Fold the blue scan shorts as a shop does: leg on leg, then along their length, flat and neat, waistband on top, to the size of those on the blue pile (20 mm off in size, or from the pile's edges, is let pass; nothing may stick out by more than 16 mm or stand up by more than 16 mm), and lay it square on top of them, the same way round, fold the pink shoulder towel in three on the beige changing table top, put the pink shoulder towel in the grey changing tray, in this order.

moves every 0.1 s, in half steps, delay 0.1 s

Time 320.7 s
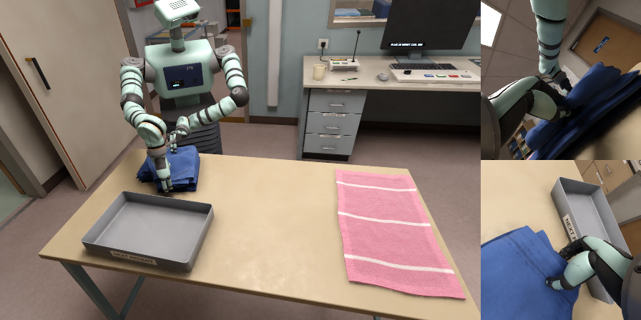C537 R430650425493595532520533408039t512513604i518564605m503564605e387605495 L426647469499550414500586550002t512470605i518456606m503456607e494617530

Rt500504500i500495500m500496500
Rt500504500i500495500m500496500
Rt500504500i500494500m500496500
Rt500504500i500494500m500496500
Rt500504500i500494500m500496500
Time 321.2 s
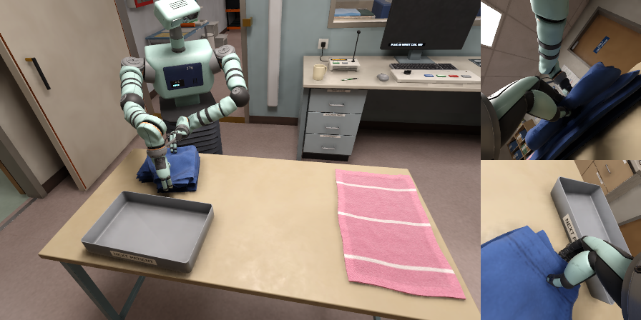C537 R430650425493595532520533408027t512518604i518557606m504558605e387605495 L426647469499550414500586550002t512470605i518455606m503456607e494617530

Rt500504500i500494500m500496500
Rt500505500i500494500m500496500
Rt500505500i500494500m500496500
Rt500505500i500493499m500496500
Rt500505500i500493499m500496500
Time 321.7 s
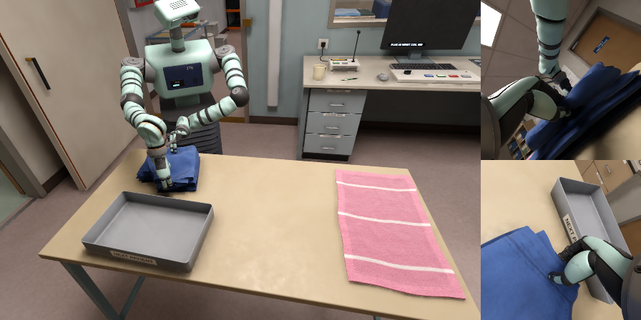C537 R430650425493595532520533408015t513523605i518549606m504552605e387605495 L426647469499550414500586550002t512470605i518455606m503456607e494617530

Rt500506500i500494499m500495500
Rt500506499i500495499m500495500
Rt500507500i500495499m500495500
Rt500507499m500495500
Rt500504500m500495500
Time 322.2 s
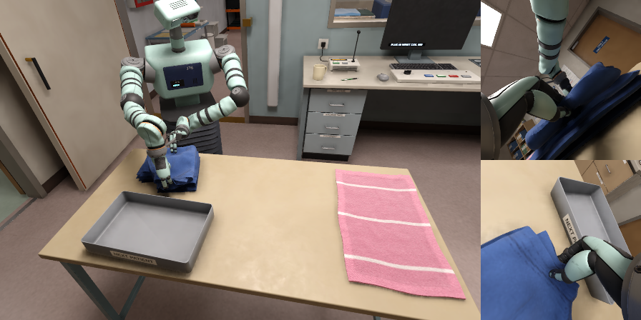C537 R430650425493595532520533408005t513527605i518542605m504546605e387605495 L426647469499550414500586550002t512470605i518455606m503456607e494617530

Rt500503499i499496499m500494500
Rm500494499
Rt502522492i498487494m500494496
Rt504538482i496478488m501490493
Rt507547470i496471480m502487490
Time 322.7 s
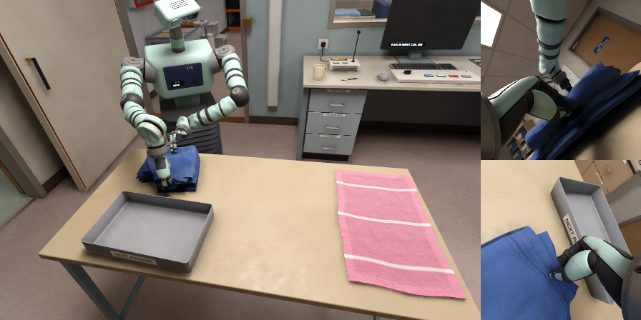C537 R430650425493594532520533408002t513526606i517540605m503541606e387605495 L426647469499550414500586550002t512470605i518455606m503456607e494617530

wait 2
Ri495471480
R500496506
hold
Rm502486491
hold
R498496505499500498500
hold
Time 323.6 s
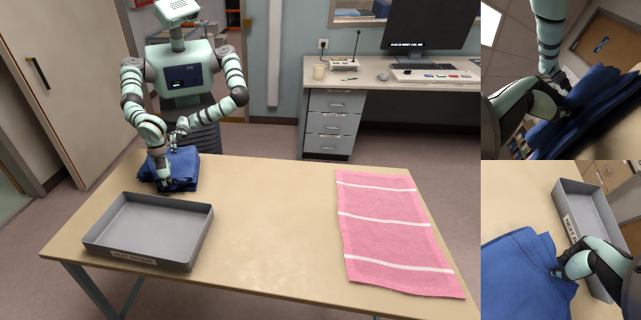C537 R430650425493595532520533408000t513529605i518540605m503541605e387605495 L426647469499550414500586550002t512470605i518455606m503456607e494617530

R500496506
R500494506
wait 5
R500496506
hold
hold
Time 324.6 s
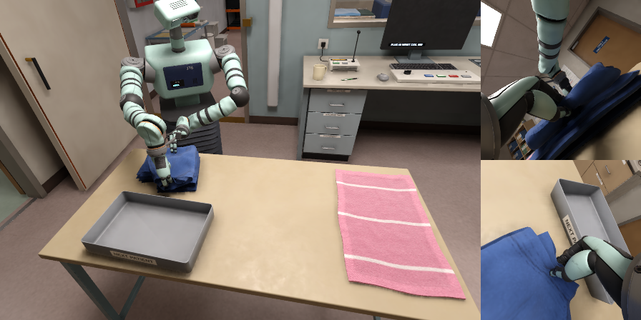C537 R430650425494595532520532408000t513529605i518540605m503541605e386605494 L426647469499550414500586550002t512470605i518455606m503456607e494617530

R498494507
hold
hold
R499498504
hold
hold
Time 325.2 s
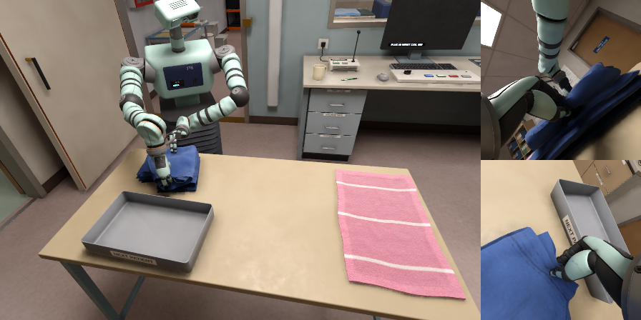C537 R430649425494595532520532408000t513529605i518540605m503541605e386605494 L426647469499550414500586550002t512470605i518455606m503456607e494617530

hold
R498494507
R498492507
R498488505
R499482504500502500500
R500478506503502501500
